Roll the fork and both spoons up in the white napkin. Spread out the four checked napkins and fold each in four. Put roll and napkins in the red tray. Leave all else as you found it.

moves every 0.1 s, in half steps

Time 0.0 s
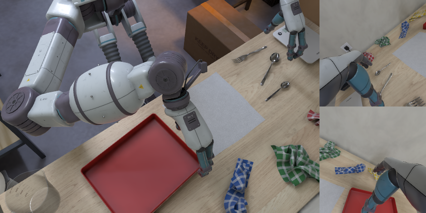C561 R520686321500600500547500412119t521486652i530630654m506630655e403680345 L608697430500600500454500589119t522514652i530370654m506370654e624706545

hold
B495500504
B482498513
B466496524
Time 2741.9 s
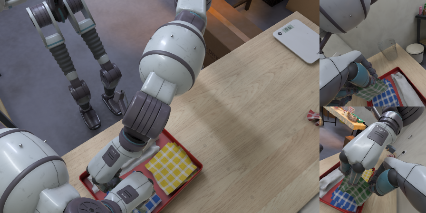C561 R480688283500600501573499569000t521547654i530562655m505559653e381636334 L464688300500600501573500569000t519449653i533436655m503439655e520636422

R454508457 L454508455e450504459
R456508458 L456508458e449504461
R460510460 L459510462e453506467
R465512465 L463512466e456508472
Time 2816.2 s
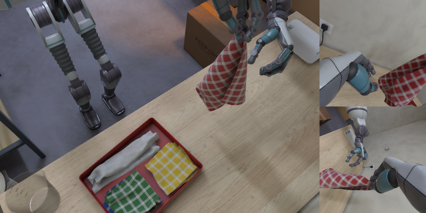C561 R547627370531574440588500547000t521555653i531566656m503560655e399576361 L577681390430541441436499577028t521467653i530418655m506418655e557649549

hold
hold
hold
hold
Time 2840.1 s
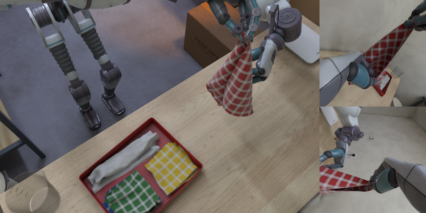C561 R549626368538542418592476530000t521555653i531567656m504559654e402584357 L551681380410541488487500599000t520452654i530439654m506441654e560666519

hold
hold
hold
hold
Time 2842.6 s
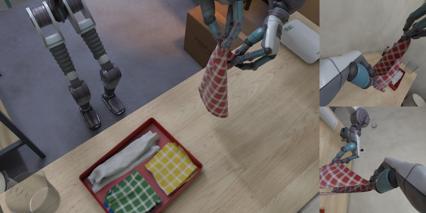C561 R537633370515569429598482503000t521555653i531567656m504559654e401582358 L558676390425564482477500597000t520452654i530439655m506441654e560654535

R471522509528520507500 L511480531506492474500
R471520507526520506500 L507482531506492474500
R471522509524518504500e496504496 L502482526506494474500
R473520511524518502500e494504495 L500482524508494477500
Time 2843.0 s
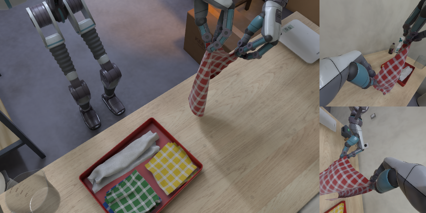C561 R530639373501583444598488484000t521555653i531567656m504559654e400584357 L561672397441579481470501596000t520452654i530439655m506441654e559649542

R473522513524518502500 L496482526508494477500
R472524515522520500500 L490482525510494477500
R470526517522522498500 L485480527510494475500
R468528517524524496500 L483478531510494475500
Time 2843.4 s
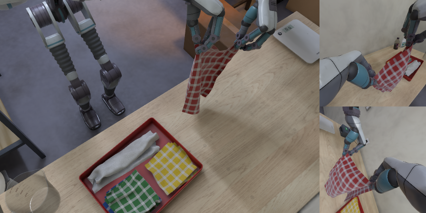C561 R524644376495590457595491471000t521555653i531567656m504559654e399586355 L560669402455588484466500594000t520451654i530438655m506441654e558645547

R468530519525524494500 L481480534511494473500
R468532521523524494500e487514487 L479478534511494473500
R468532523523526492500e485512487 L479480534513494473500
R468532521523526492500e483516484 L479480534512494475500
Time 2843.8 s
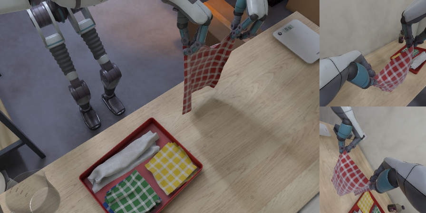C561 R517651382494597477587493451000t521555653i531567656m504559654e396589352 L557665410476596490461500592000t520451654i530438655m506441654e557642552

R470530519523524494500 L477482534512496477500
R472528519521522494500 L477486530510496477500
R474524520519520494500 L479486526510496479500
R476522516517518494500 L482488524510496483500
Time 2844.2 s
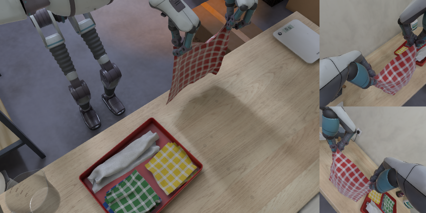C561 R511657386497600491578497438000t521555653i531567656m504559654e393594348 L554662416491599495458501591000t520451654i530438655m506441654e556640554

R483518514513514495500 L484490521507498487500
R487514509508512497500 L487494515505498490500
R493508505 L493496507505498494500e502490502
R498502502502502500500e498494502
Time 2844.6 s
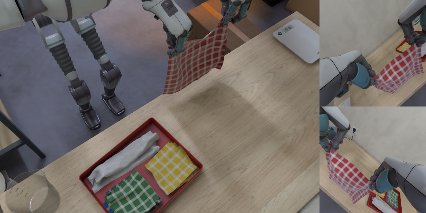C561 R508660390500600499572499430000t521555653i531567656m504559654e391596347 L551660421500600499456501590000t521451654i530438655m506441654e556639555

R500500500e500496502
Re500500500
hold
hold
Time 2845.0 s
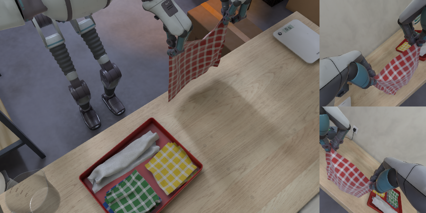C561 R508660390500600499572500431000t521555653i531567656m504559654e391596347 L551660421501600500456500590000t521451654i530438655m506441654e556638554

hold
hold
hold
hold
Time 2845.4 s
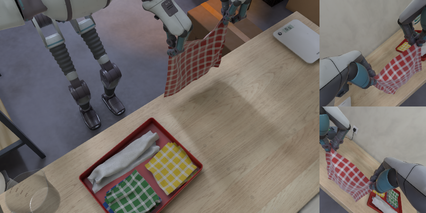C561 R508660390500600499572500431000t521555653i531567656m504559654e391596347 L551660421500600500456500590000t521451654i530438655m506441654e556638554

hold
hold
hold
hold
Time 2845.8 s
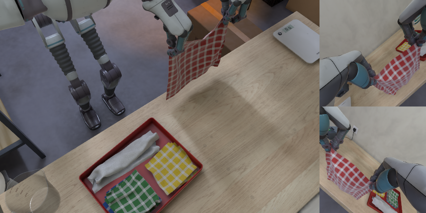C561 R508660390500600499572500431000t521555653i531567656m504559654e391596347 L551660421500600500456500590000t521451654i530438655m506441654e556638554

hold
hold
hold
hold
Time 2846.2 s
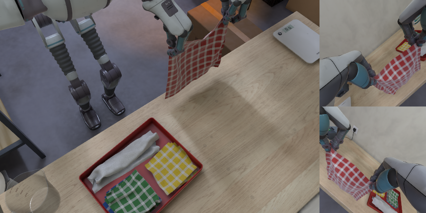C561 R508660390500600499572500431000t521555653i531567656m504559654e391596347 L551660421500600500456500590000t521451654i530438655m506441654e556638554

R498500504 L498500504
R486504519 L486504521
R470508537e496488504 L474508540
R457512552 L463512557
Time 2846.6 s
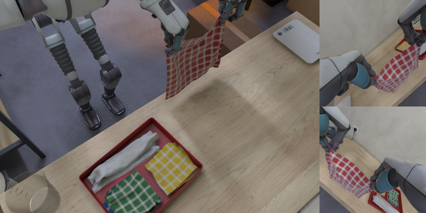C561 R505661393500600500572500431000t521555653i531567656m504559654e391595347 L549661424500600500456500590000t521451654i530438655m506441654e554639559

R452514560 L458514564
R457522554 L460522559
R466526543e508500503 L470528545
R477536528e510502503 L479536528
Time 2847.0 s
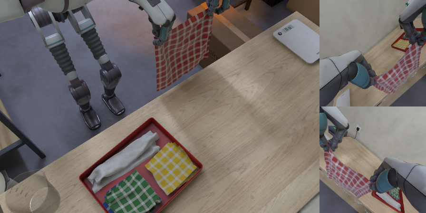C561 R497665404500600499572499431000t521555653i531566656m504559654e391595347 L541665436501600499456501590000t521451654i530438655m506441654e548640571

R486544519 L488544517
R491556513 L491556513
R493564511 L491564511
R493572509e523534494 L493570509
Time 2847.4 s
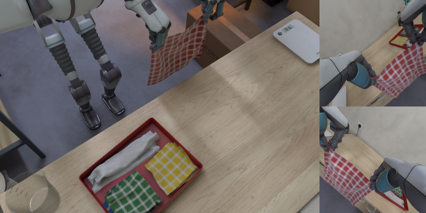C561 R494677408500600499572500430000t521555653i531567656m504559654e394599346 L538677440501600500456500590000t521451654i530438655m506441654e545641576

R493574507e521534494 L495574508
R496574504e521538494 L497574506
R498572502e521540494 L500572502
R500570500e521544494 L500570500
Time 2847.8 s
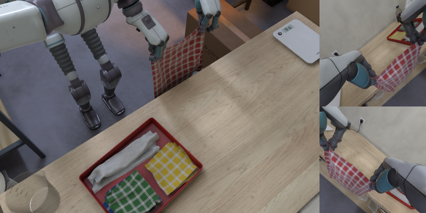C561 R493692409499600499572500431000t521555653i531567656m504559654e399607345 L537692441500600500456500590000t521451654i530438655m506441654e543642579

R502570498502500500500e515544491 L500570500502500502500
R502570496504500502500e515548493 L502570498504500502500
R502570496504500502500e513546493 L504570496504500502500
R505568494504500502500e511544493 L505570494504500502500
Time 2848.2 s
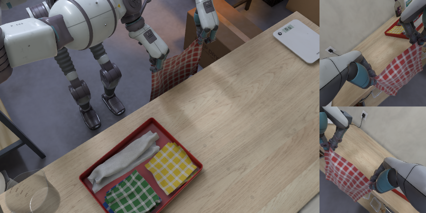C561 R493707408498600501572502431000t521555653i531567656m504559654e402616344 L538707441499600502456497590000t521451654i530438655m506441654e544644578

R505566494506500503500e509544493 L505566494504500502500e507508491
R505558492506500503500e506540497 L505560492504500504500
R505554488506502503500e501538494 L507554491506500505500
R514552479506502505500e501536494 L516550479508500505500
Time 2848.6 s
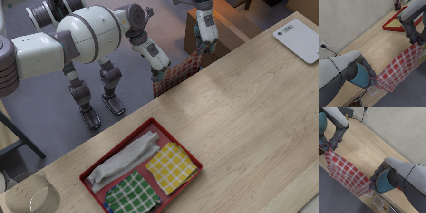C561 R494720407495600505572507431000t521555653i531567656m504559654e404625343 L539720439496600506456493590000t521451654i530438655m506441654e547646573

R525546466508500505500e493530491 L525546466508500505500
R535540453508500505500e493528493 L535542453508500505500
R539528445506500503500e492520495 L539530447506500505500
R539516445504500500500e494510497 L539516445
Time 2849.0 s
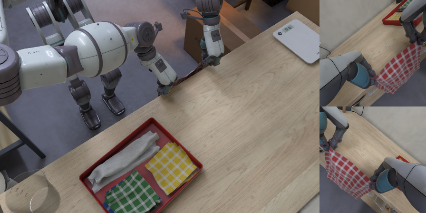C561 R500728400492599509571512431000t521555653i531567656m504559654e403630342 L544728432492599511457487589000t521451654i530438655m506441654e553650561

R537510447502500500500e496508498 L537508449
R539502447e496504498 L539502447
R541502446e502508500 L541504444
R544502440e502504500 L544502440e517506443
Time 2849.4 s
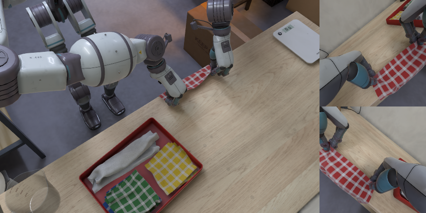C561 R508729389491599511571514431000t521555653i531567656m504559654e402632341 L552730421491599511457486589000t521451654i530438655m506441654e557652550

R544506438e502506500 L544506438e518504441
R546502434e508506503 L548502436
R548504436e510510503 L548502436
R548502434e514508505 L548500434
